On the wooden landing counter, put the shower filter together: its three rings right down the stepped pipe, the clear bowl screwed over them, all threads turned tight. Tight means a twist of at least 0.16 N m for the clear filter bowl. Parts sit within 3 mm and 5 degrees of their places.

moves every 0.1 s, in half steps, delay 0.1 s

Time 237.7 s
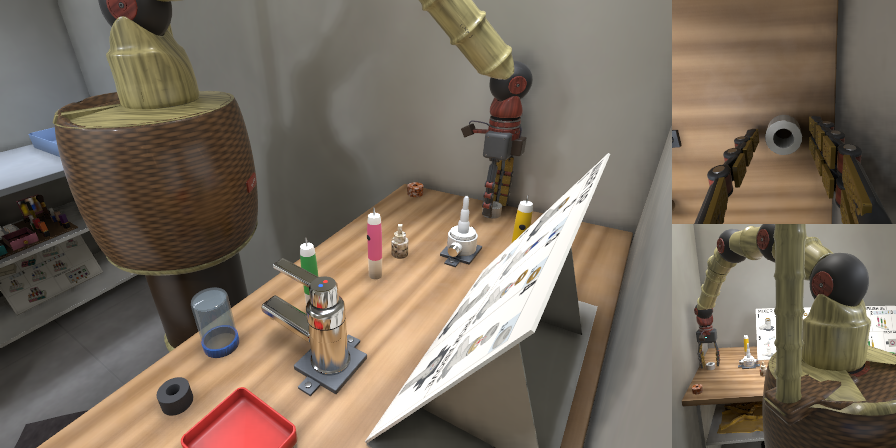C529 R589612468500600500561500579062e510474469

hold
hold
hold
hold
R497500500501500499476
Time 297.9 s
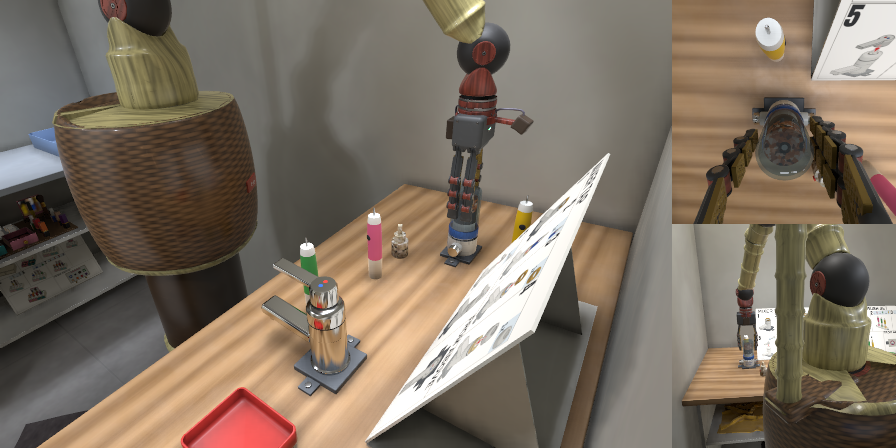C529 R560591428500600500445500416063e492444447

R497500500500544500500
R497500500500572500500
R497500500499596499500
R497500500499606499500
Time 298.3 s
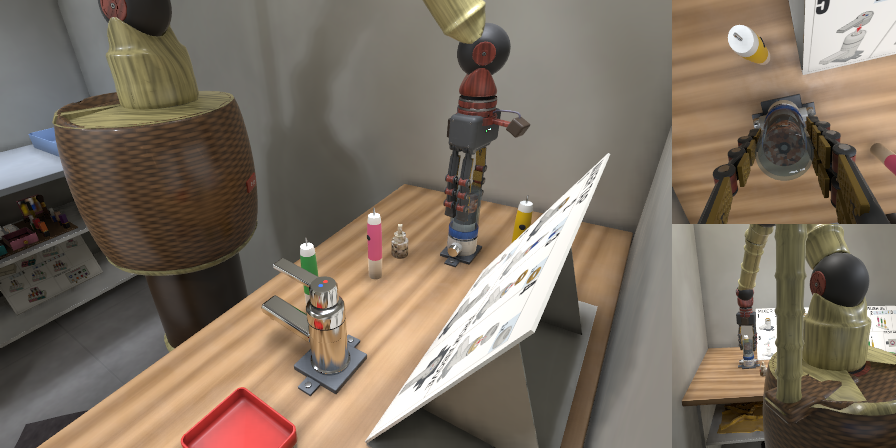C529 R560591428500600500422500438054e492444446

R499500501500608500494
R499500501500610500500
R499500501500608500500
R500500500500608500500
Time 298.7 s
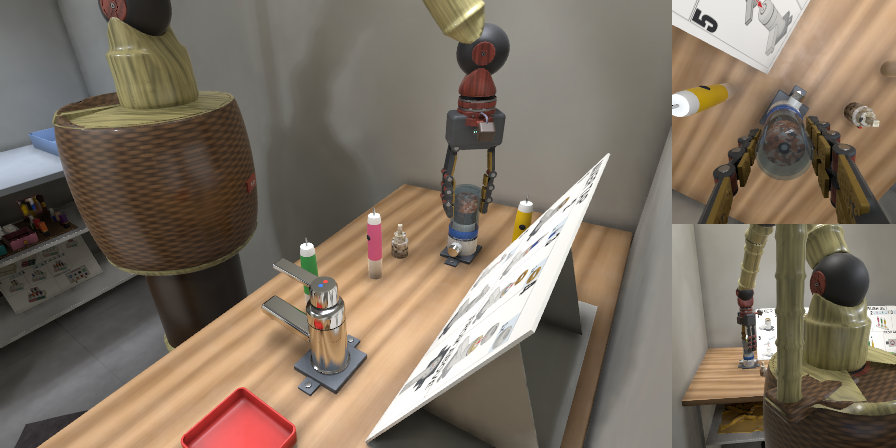C529 R560591428500600500401500514054e492444447

R500500500500608500500
R500500500499608499500
R500500500499608499500
R500500500499610499500
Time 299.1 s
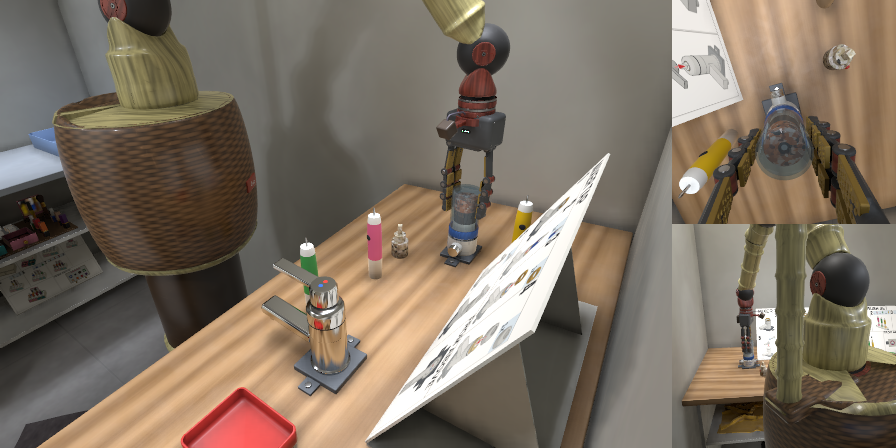C529 R560591428500600500442500582054e492445446

R500500500499610499500
R500500500499608499500
R500500500499608499500
R500500500497608500500
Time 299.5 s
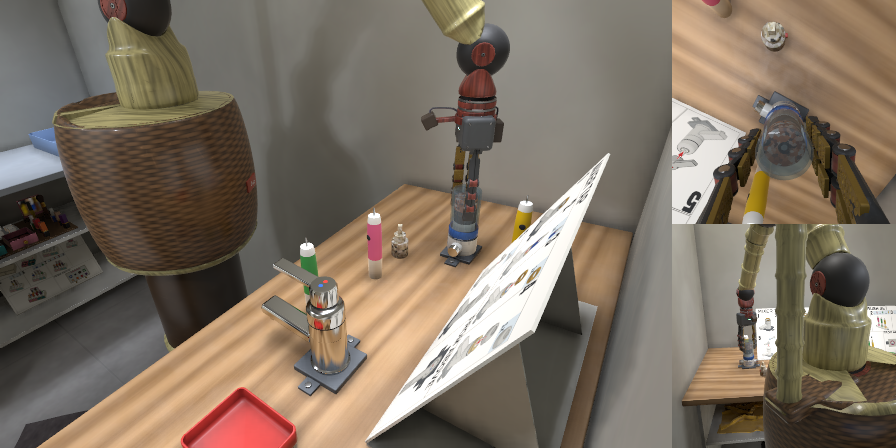C529 R560591428500600501521499598054e492445446

R500500500497608500500
R500500500497608500500
R501500499499608501500
R501500499499608501500
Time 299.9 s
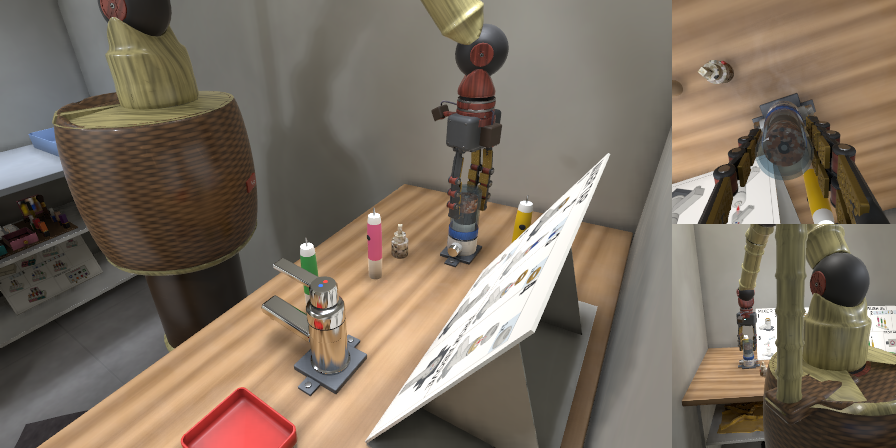C529 R560591428501600501586499552054e492444446

R501500499499608501500
R499500499499608501500
R499500499499608501500
R499500499499608501500
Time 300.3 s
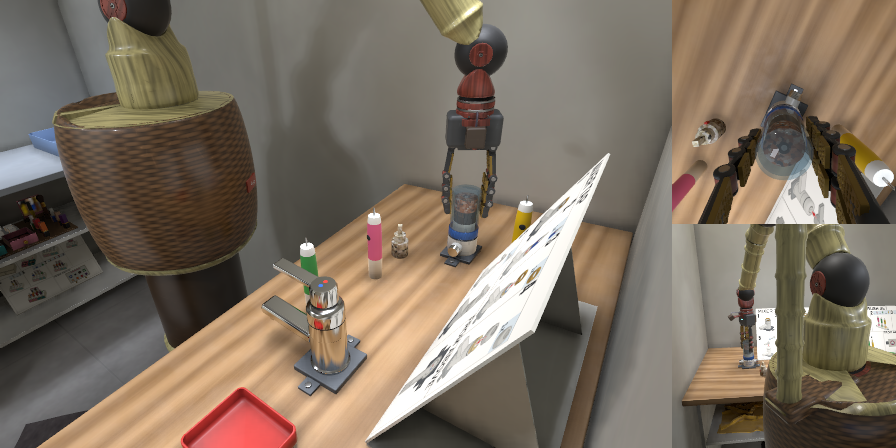C529 R560591428501600500596499473054e492444446

R499500499500608503500
R499500499501610501500
R499500499500606500500
R499500499500586500500
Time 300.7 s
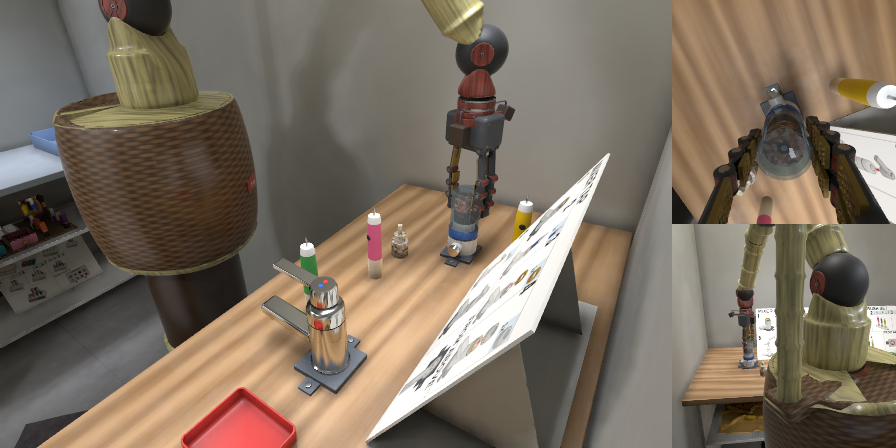C529 R560591428500600500546500411054e492445447

R499500499500560500500
R499500499500532500500
hold
hold
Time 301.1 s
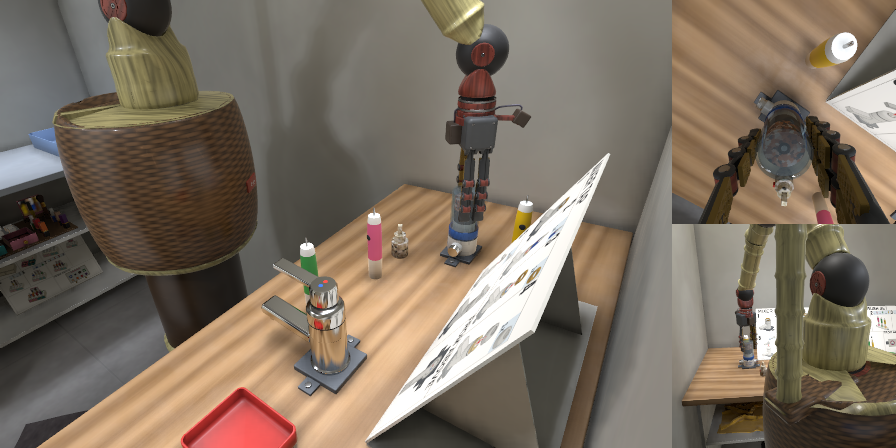C529 R560591428500600500499500400054e492445447

R499500499500500500510
R499500499500498500509
R499500499500490500500
R499500499500476500500
R497500500500452500500
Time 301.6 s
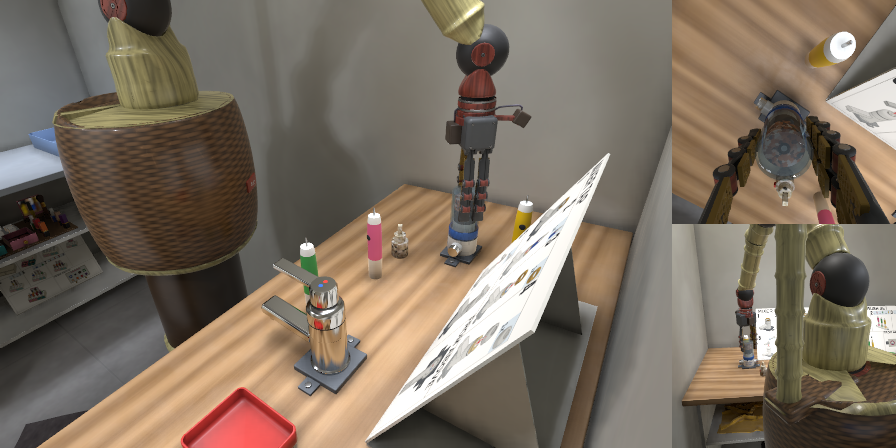C529 R560591428500600500501500400056e492445447

R496500501500430500500
R496500501500412500500
R497500500500400500500
R499500501501396501500
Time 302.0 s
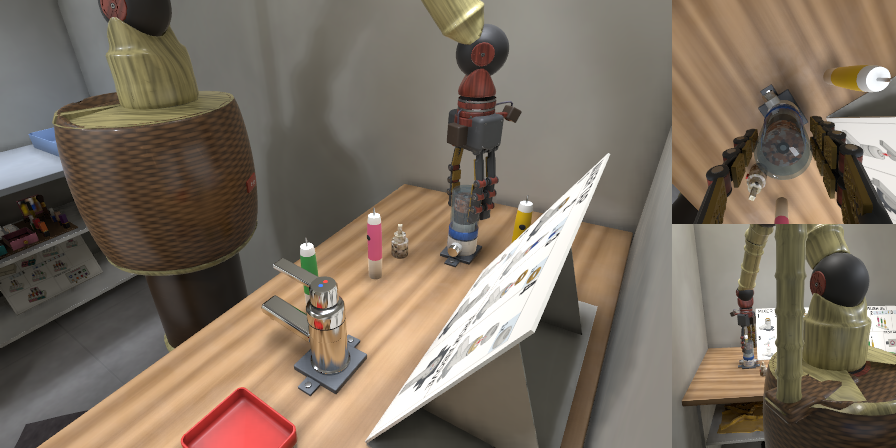C529 R560591428500600500548500412063e492444447

R499500501501396501500
R499502499501396499500
R499502499501396499500
R497500500500396500500
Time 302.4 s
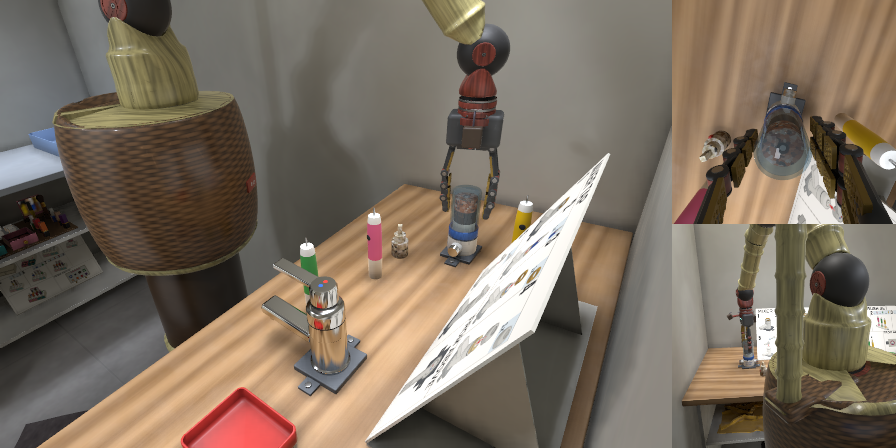C529 R560591428500600500596500472063e492445446

R497500500500396500500
R497500500500398500500
R497500500500398500500
R499500501500396500500
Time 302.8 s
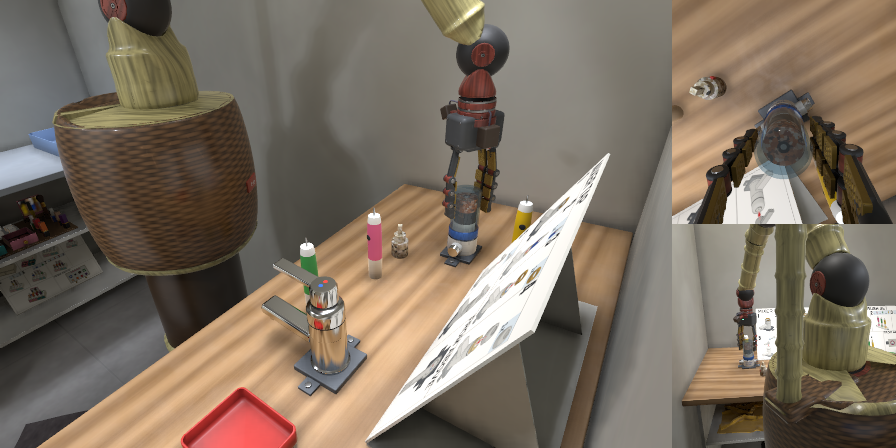C529 R560591428500600500588500548063e492445446

R499500501500396500500
R497500500500396500500
R497500500500396500500
R499500499500396500500
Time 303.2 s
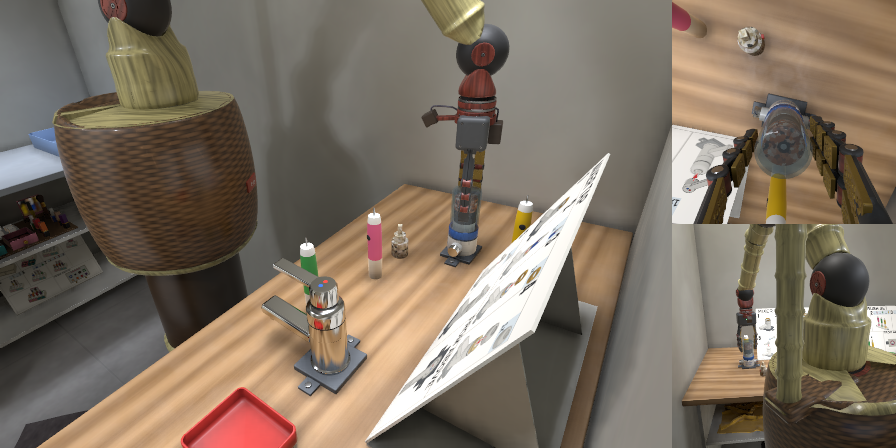C529 R560591428500600500528500596063e492445447

R500500500500396500500
R499500501500396500500
R497500500500396500500
R497500500500396500500
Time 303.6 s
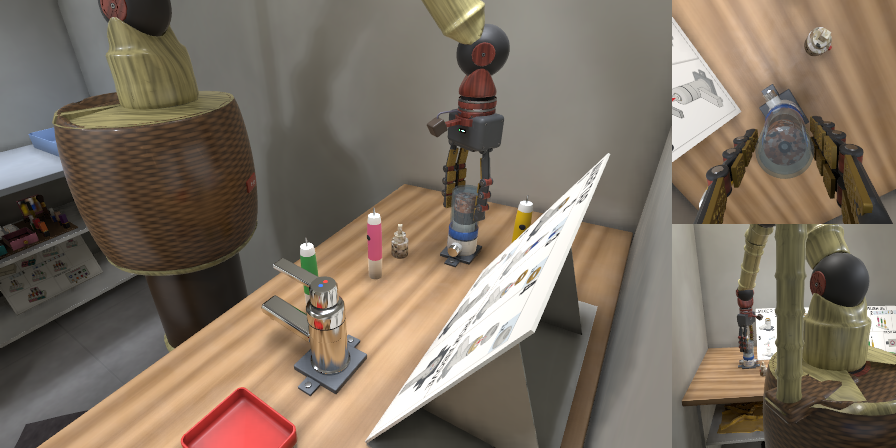C529 R560591428500600500451500587063e492445447

R497502500500398500500
R499502501500398500500
R499500501500396500500
R499498499500396500500
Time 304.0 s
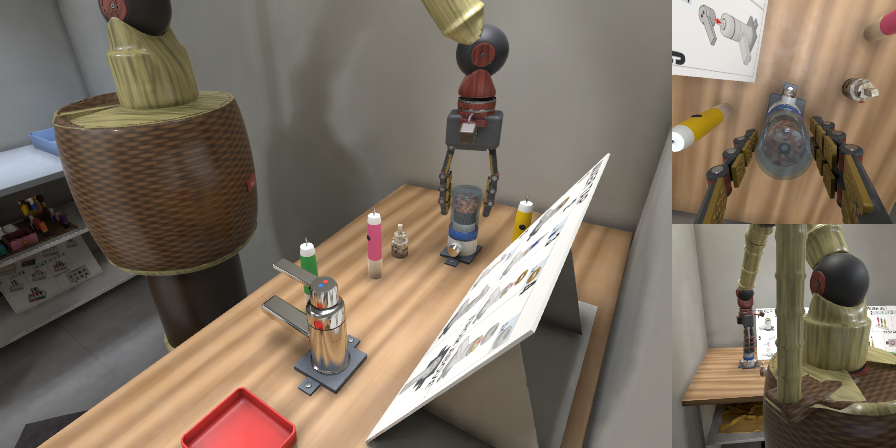C529 R560591428500600500404500528063e492445447

R497500500501396501500
R497500500501396501500
R499500501501398499500
R497500500501412499500
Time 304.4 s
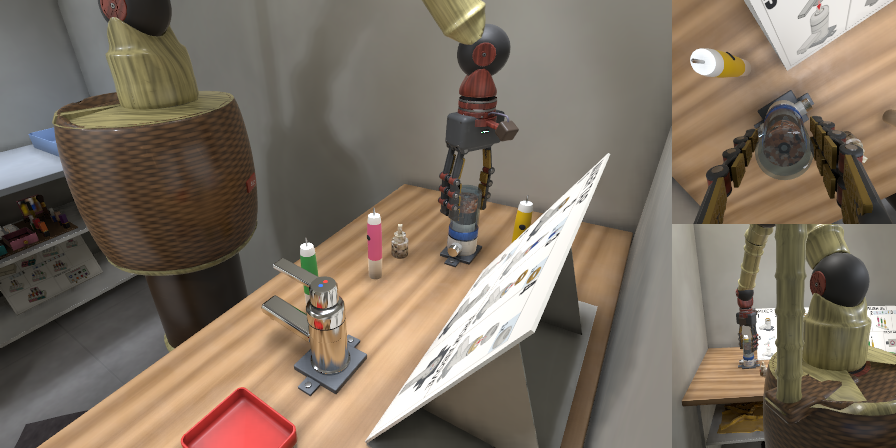C529 R560591428499600500413499451063e492445447

R497502500500432500487
R499500499500462500500
R499500501500492500500
R497500500500520500500
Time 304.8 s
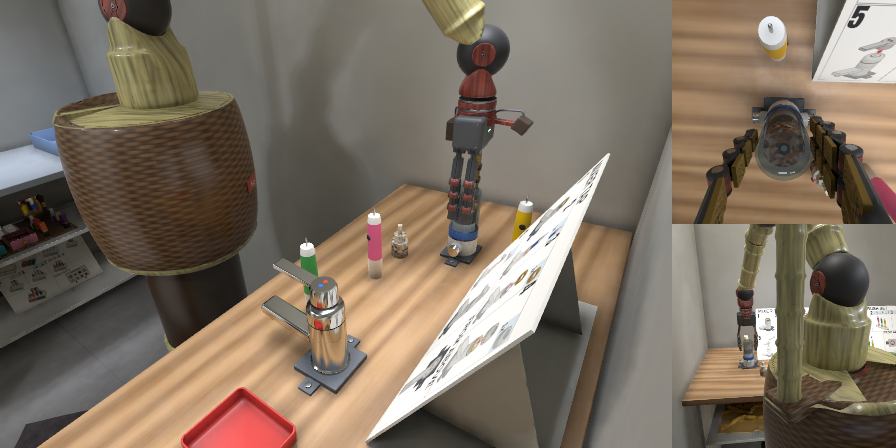C529 R560591428500600500448500415063e492445446

R497502500500544500500
R497500500500572500500
R499500501499596499500
R499500501499606499500
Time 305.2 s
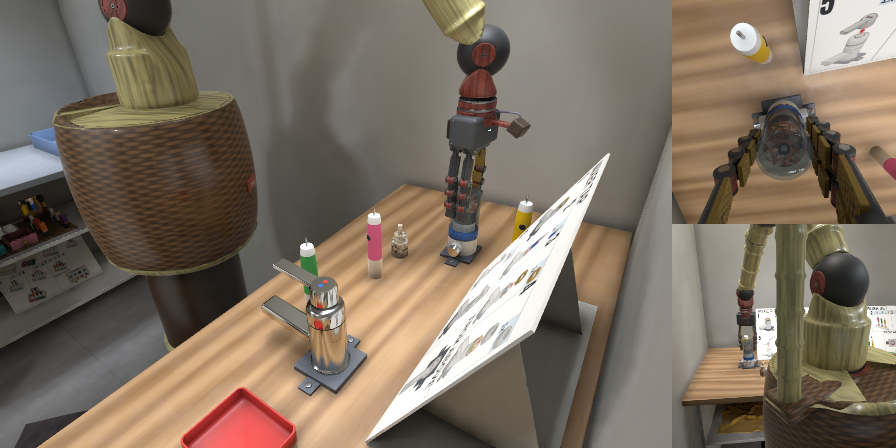C529 R560591428500600500424500435054e492445446

R499500501500608500494
R500500500500610500500
R500500500500610500500
R500500500500608500500
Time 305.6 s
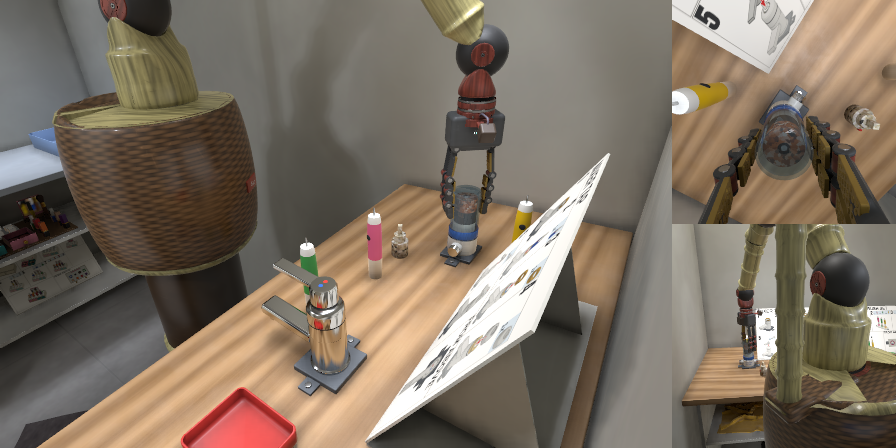C529 R560591428500600500401500511054e492445447

R500500500500608500500
R500500500500608500500
R500500500500608500500
R500500500500608500500
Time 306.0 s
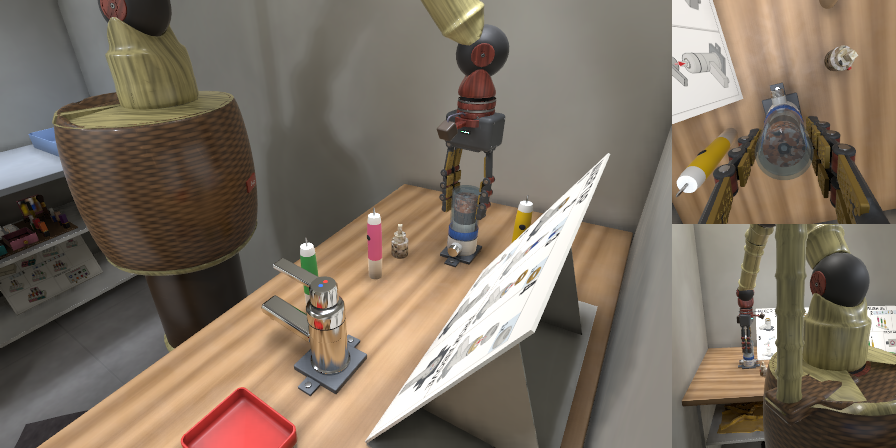C529 R560591428500600500440500580054e492445446

R500500500500608500500
R500500500499608499500
R500500500499610499500
R500500500499610499500
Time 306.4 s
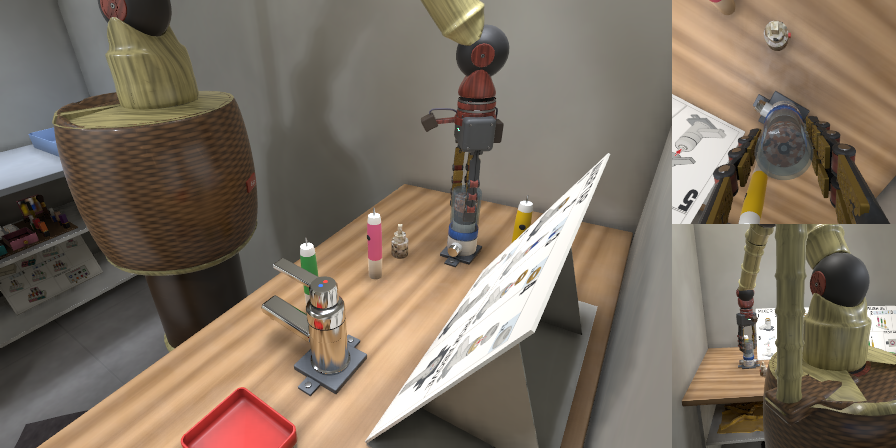C529 R560591428500600500518500598054e492445446

R500500500497608500500
R501500499499608501500
R500500500499608501500
R499500499497608500500
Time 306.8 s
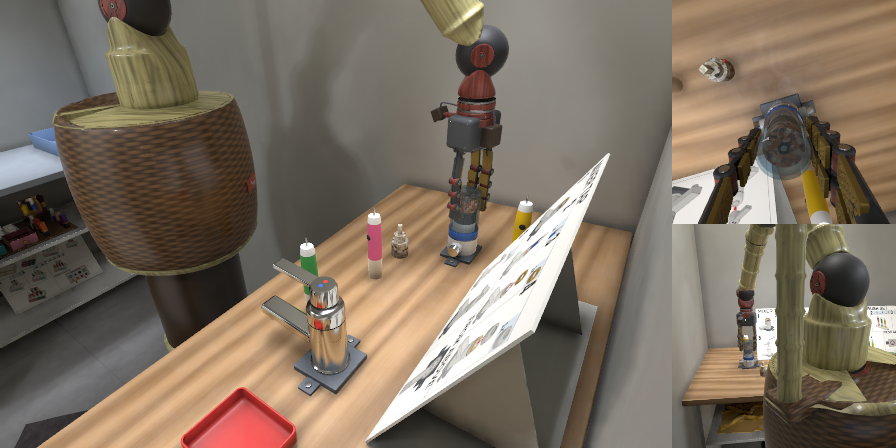C529 R560591428500600501584500554054e492445446

R499500499497608500500
R499500499499608501500
R499500499499608501500
R499500499499608501500
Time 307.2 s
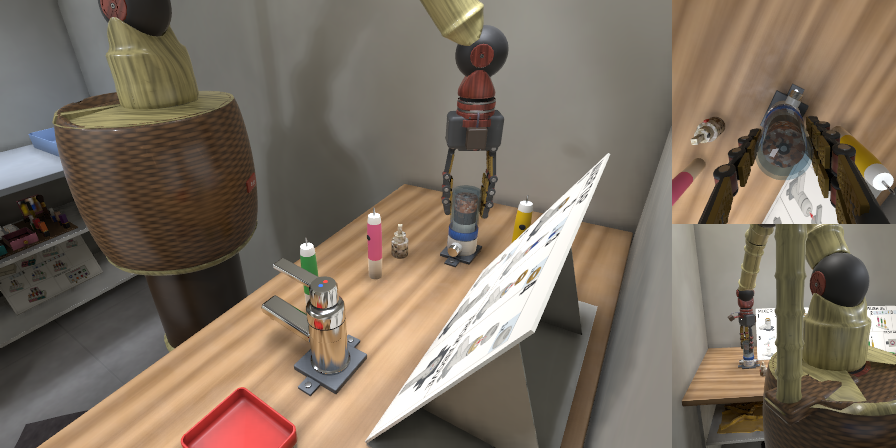C529 R560591428500600500597500475054e492445446

R499500499500608500500
R499500499500608500500
R499500499500606500500
R499500499500586500500
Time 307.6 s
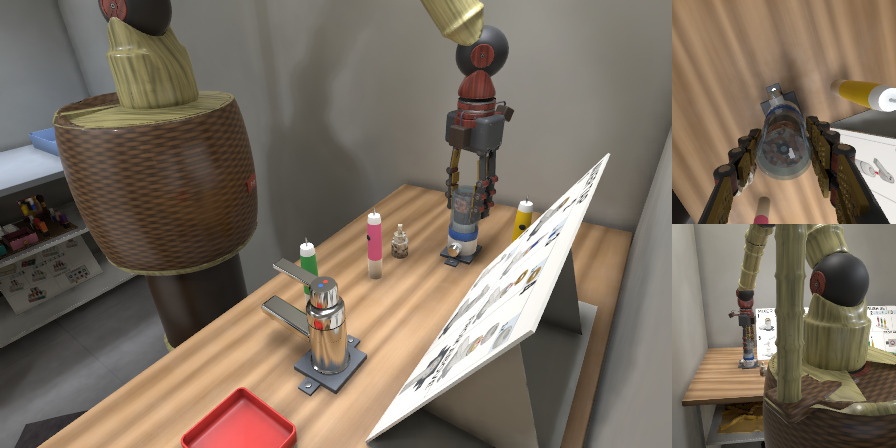C529 R560592428500600500548500412054e492445446

R499500499500560500500
R499500499500532500500
hold
hold
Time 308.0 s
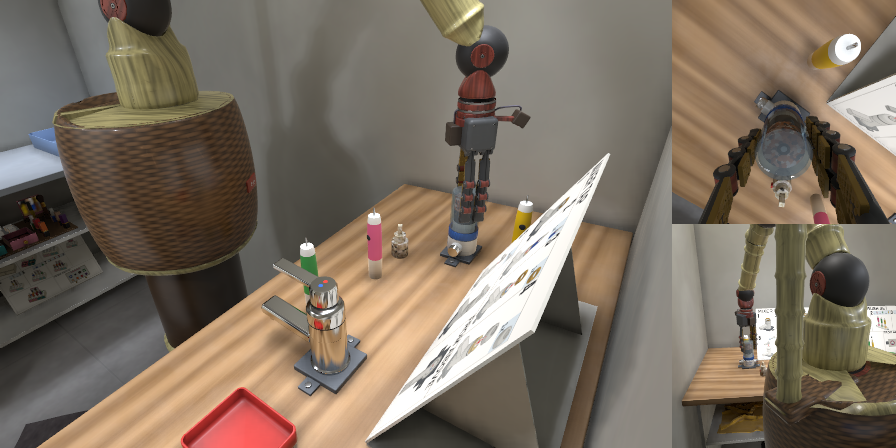C529 R560592428500600500502500400054e492445446

R499500499500500500510
R499500499500498500509
R499500499500490500500
R497500500500476500500
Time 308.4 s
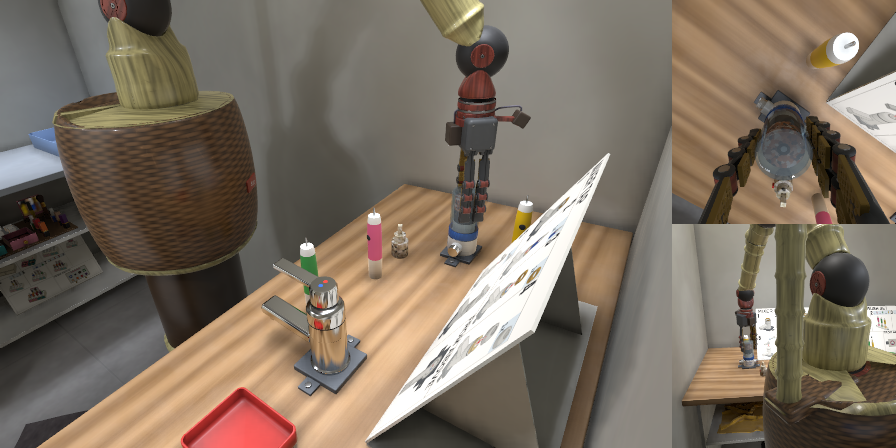C529 R560592428500600500503500400056e492445446

R496500501500452500500
R499500501500430500500
R499500501500414500500
R497500500500404500500
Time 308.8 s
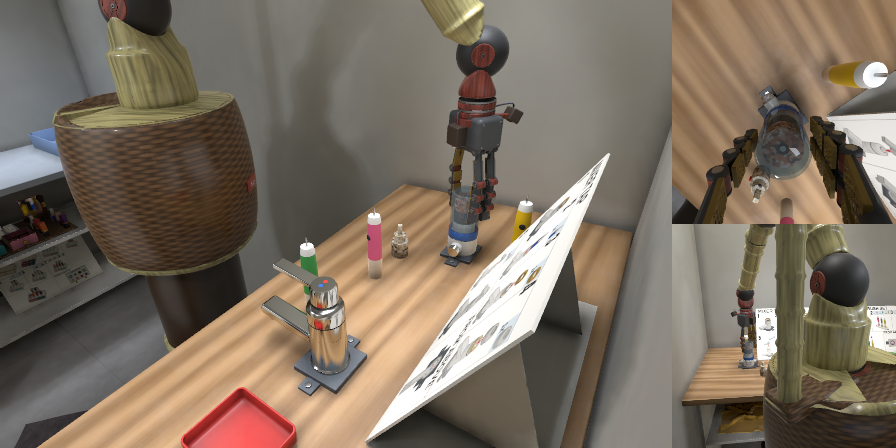C529 R560591428500600500543500409063e492445446

R497500500500400500500
R497500500500398500500
R497502500500398500500
R497500500500398500500
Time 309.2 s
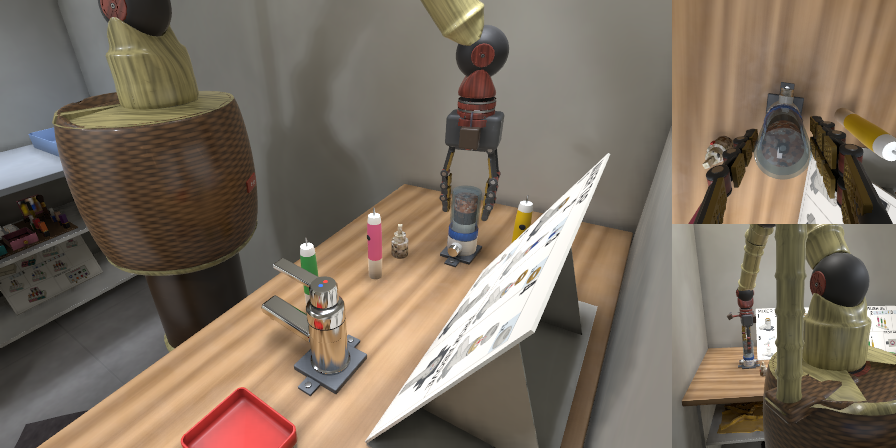C529 R560591428500600500593500464063e492445447

R497500500501398501500
R497500500501400501500
R499502499500400500500
R500500500501398499500
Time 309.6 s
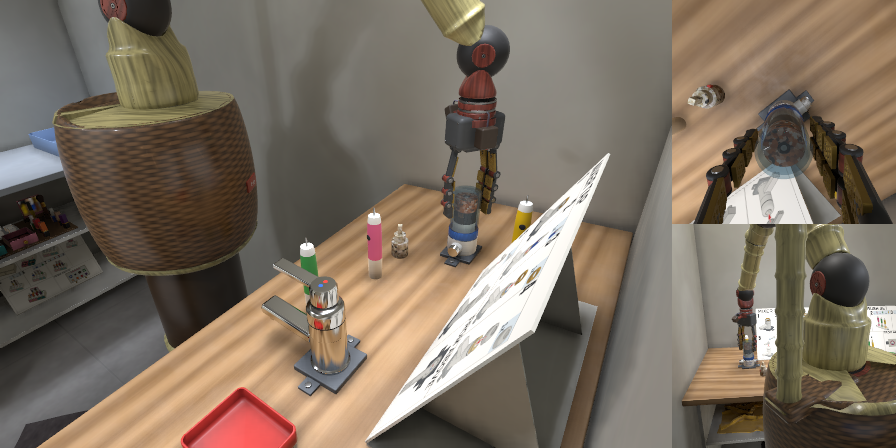C529 R560592428500600500592500538063e492445446

R499500501500398500500
R497500500500400500500
R497500500500400500500
R499500499500398500500
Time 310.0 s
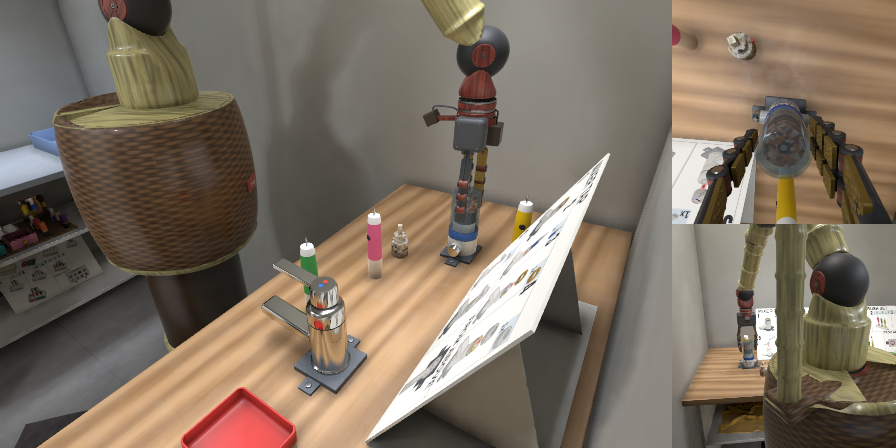C529 R560592428500600500540500592063e492445446

R499500501500398500500
R499500501501402499500
R497500500501414499500
R497500500500432500487
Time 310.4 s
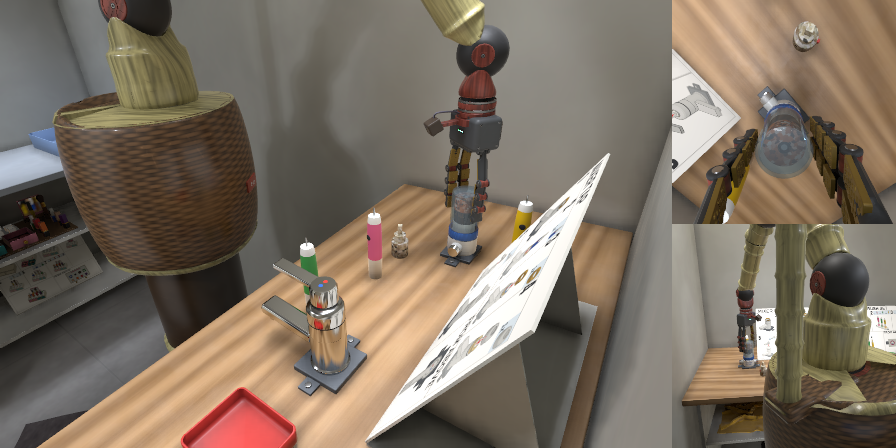C529 R560591428500600500467500594063e492445446

R499500501500462500500
R499500501500492500500
R499502499500520500500
R499502499500542500500
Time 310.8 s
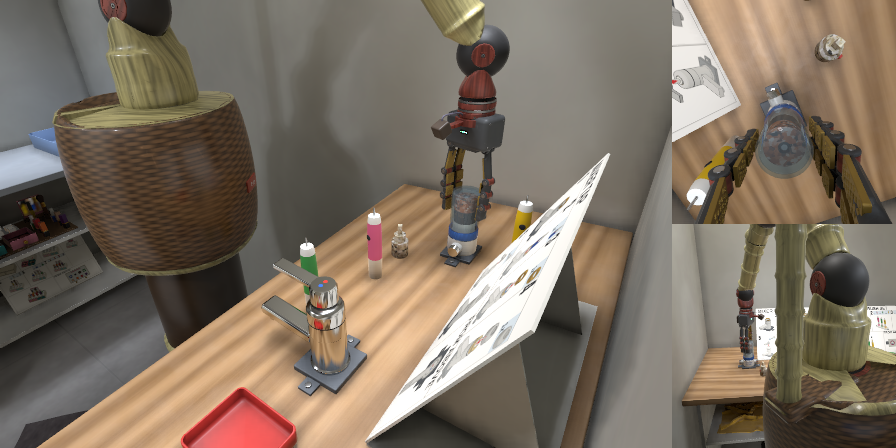C529 R560591428500600500448500585058e492445446

R499500499500566500500
R499500499500586500500
R497500500499594499494
R497500500499594499500
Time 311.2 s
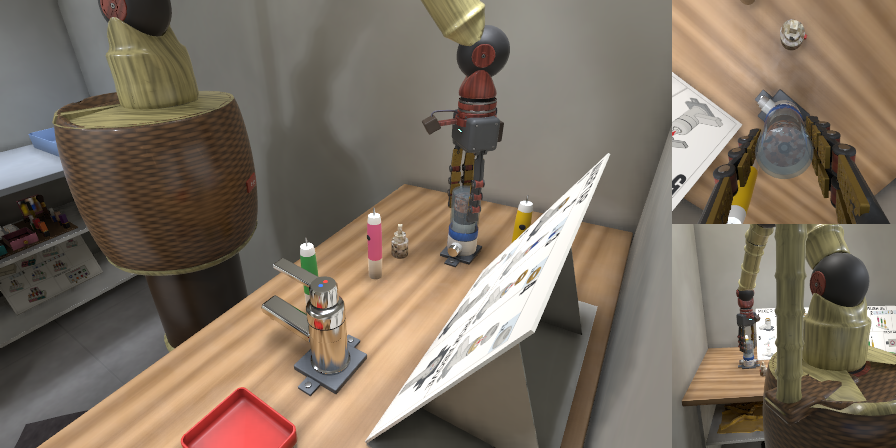C529 R560592428500600500499500600054e492445446

R499500501499594501500
R499500501499594501500
R499500501497594500500
R500500500497594500500
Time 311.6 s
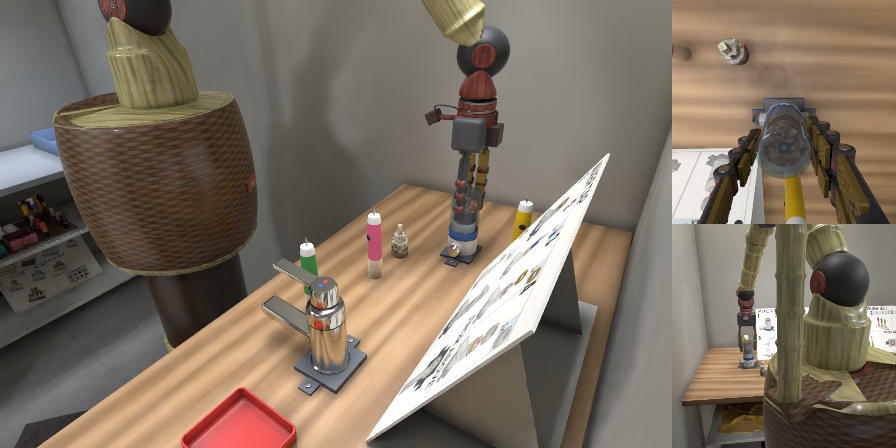C529 R560592428500600501564499576054e492445446

R500500500497594500500
R500500500499596501500
R500500500499596501500
R500500500499594501500
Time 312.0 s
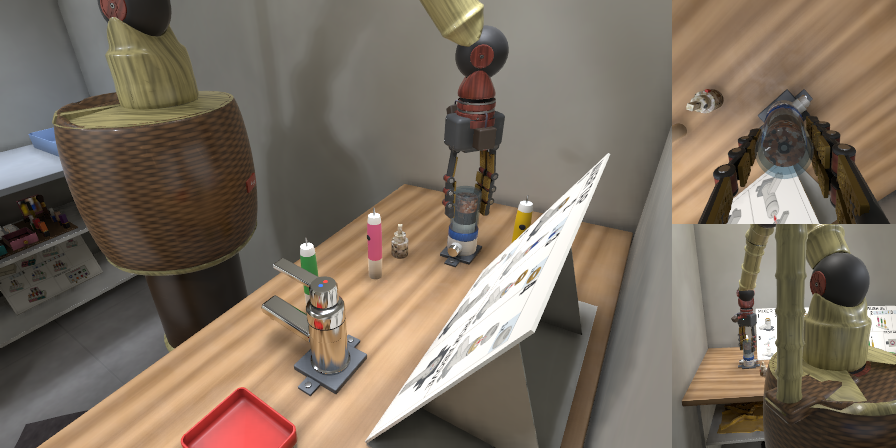C529 R560592428500600501599499515054e492445446

R500500500499594501500
R500500500499592501500
R500500500499576501500
R500500500500558500500
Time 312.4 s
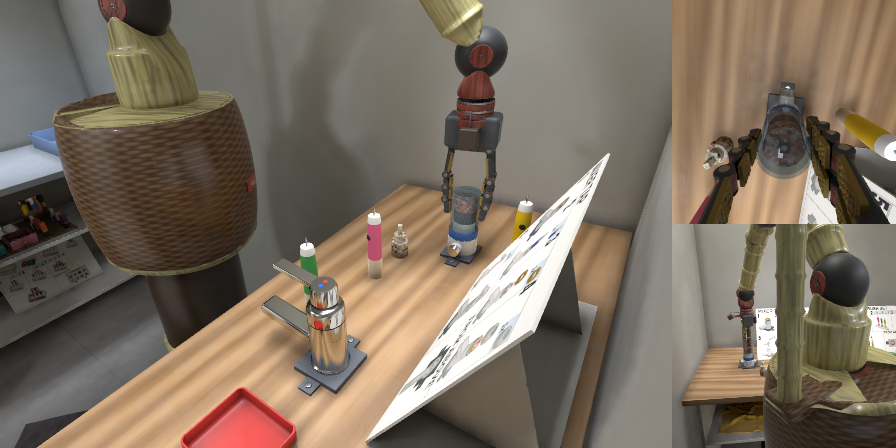C529 R560592428501600500586499448054e492445446

R500500500500542500500
R500500500500530500500
R500500500500518500500
hold
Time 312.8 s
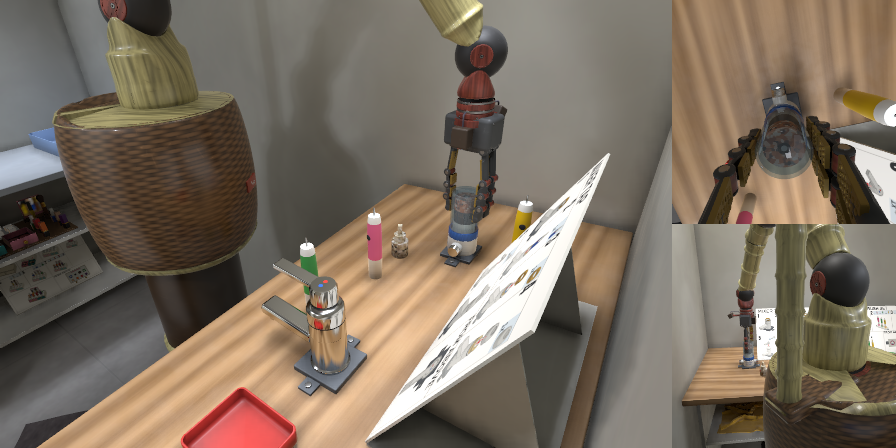C529 R560592428500600500568500426054e492445447

hold
R500500500500500500512
hold
hold
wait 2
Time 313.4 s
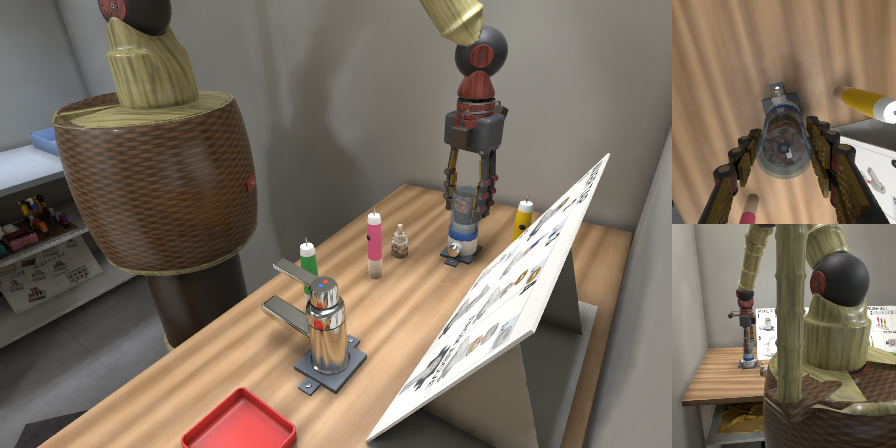C529 R560592428500600500567499425055e492445447

hold
R497498500500500500513
R497486500
R497470500
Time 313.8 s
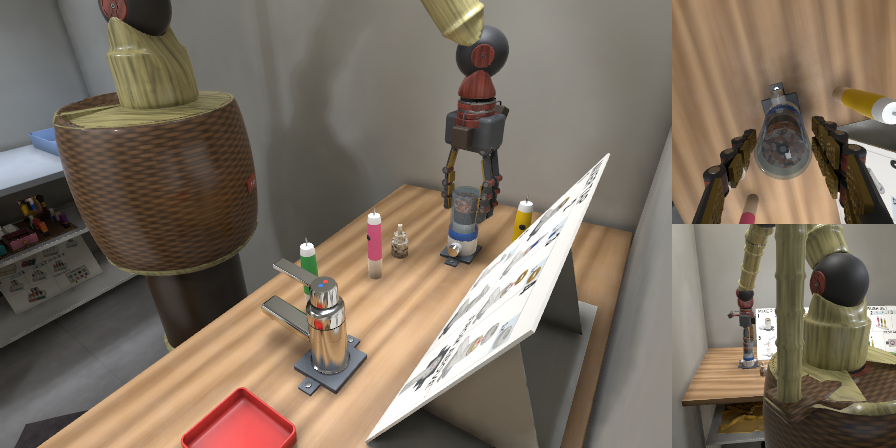C529 R560591428500600500567500425069e492445447

R497450500
R497434500
R497418500
R491414503
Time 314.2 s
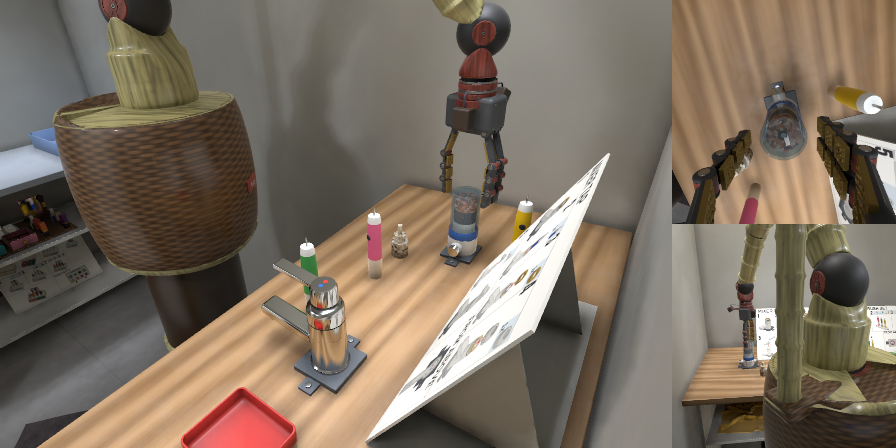C529 R560581428501600500567499425080e488438448

R476420507
R460434510
R449454513
R445470514
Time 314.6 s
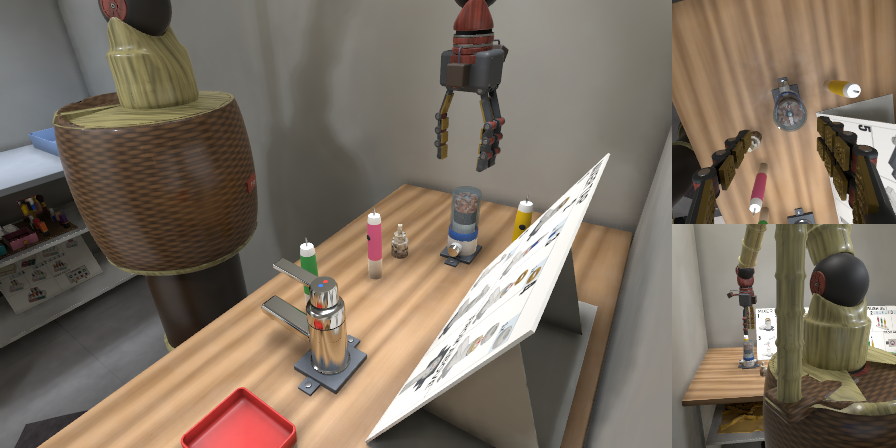C529 R555564429501600500567499425079e479425450

R453484512
R469490508
R484498504
hold
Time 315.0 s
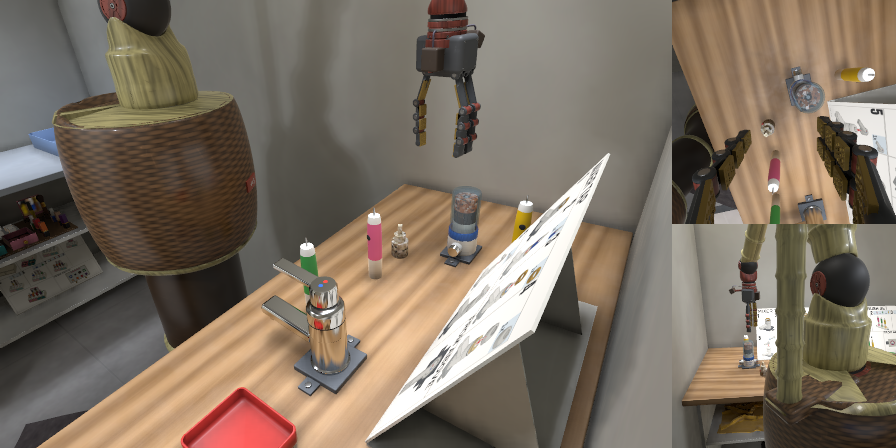C529 R546559432501600500567499425079e472419452

hold
R497500500
hold
hold
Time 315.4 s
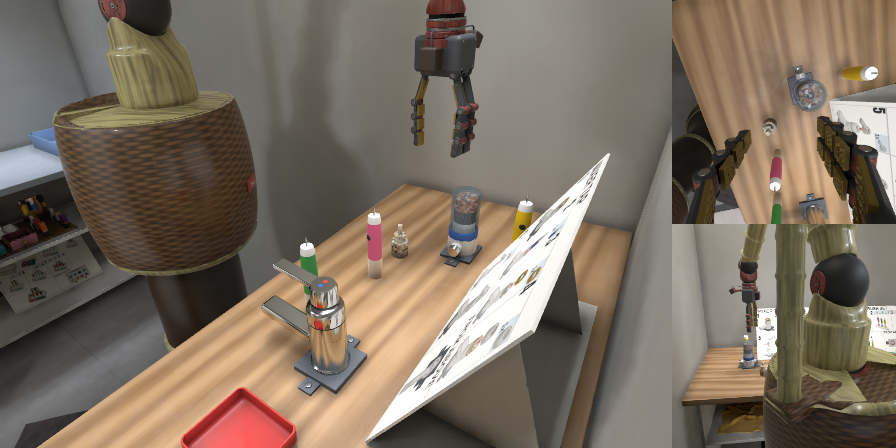C529 R545559432500600500567500425079e472419452

hold
hold
hold
hold
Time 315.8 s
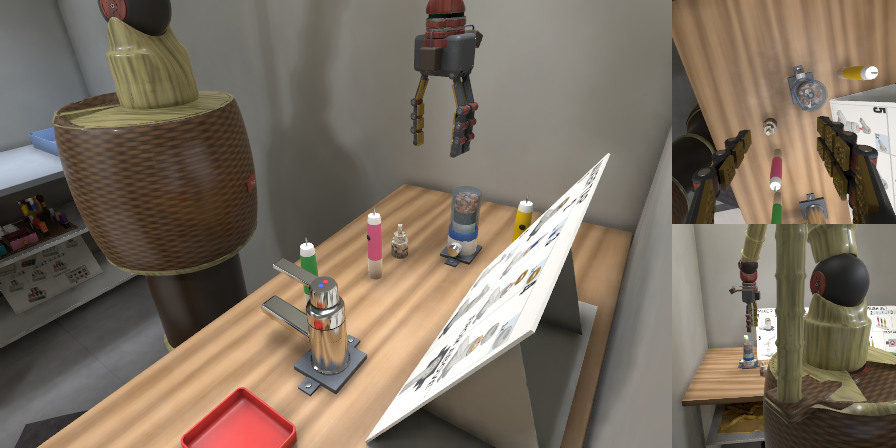C529 R545559432500600500567500425079e472419452

hold
hold
hold
hold
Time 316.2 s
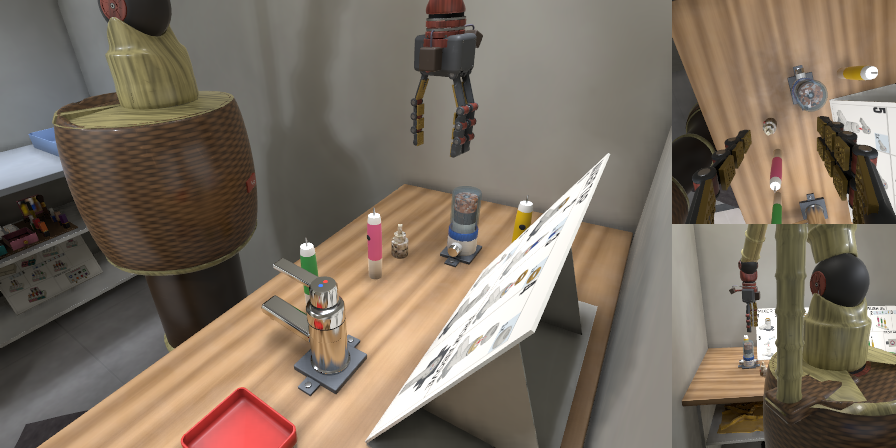C529 R545559432500600500567500425079e472419452

done
